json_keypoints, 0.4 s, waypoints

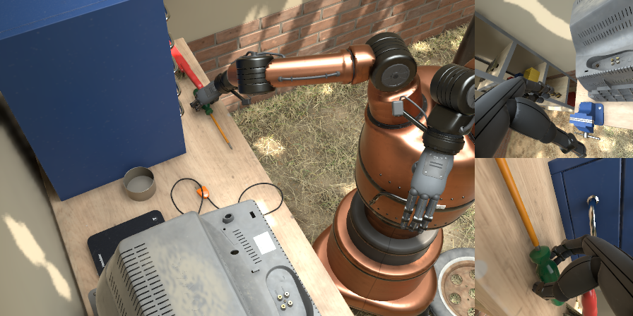R -14 -698 15, -28 -31 -91, 72 -69 1, 39, tips 13 14 105, 20 66 105, 5 65 105, -9 34 55. L 489 -76 549, 0 0 -100, -100 0 0, 81, tips 13 10 103, 18 -89 104, 3 -89 105, -11 -90 102. Camera 1044 -200 1384, -53 -20 -82, -33 94 -1
{"right": {"points": [20.6, -660.8, 123.8, -34.8, -678.1, 14.7, 7.6, -718.9, 15.5], "thumb": [12.9, 13.8, 104.6], "index": [20.0, 65.7, 105.2], "middle": [5.1, 64.9, 105.2], "ring": [-8.6, 33.8, 55.4]}, "left": {"points": [489.3, -76.5, 669.0, 439.0, -76.5, 549.0, 539.6, -76.4, 549.0], "thumb": [12.6, 10.3, 103.3], "index": [17.8, -89.0, 104.3], "middle": [3.4, -89.5, 105.3], "ring": [-10.6, -90.1, 102.1]}}

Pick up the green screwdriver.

{"right": {"points": [21.0, -660.8, 123.5, -30.2, -682.2, 14.6, 3.4, -714.5, 15.1], "thumb": [12.9, 19.7, 104.6], "index": [20.1, 58.1, 105.3], "middle": [5.1, 57.0, 105.3], "ring": [-8.6, 33.8, 55.7]}, "left": {"points": [489.3, -76.0, 669.1, 439.1, -76.0, 549.0, 539.7, -76.0, 549.1]}}
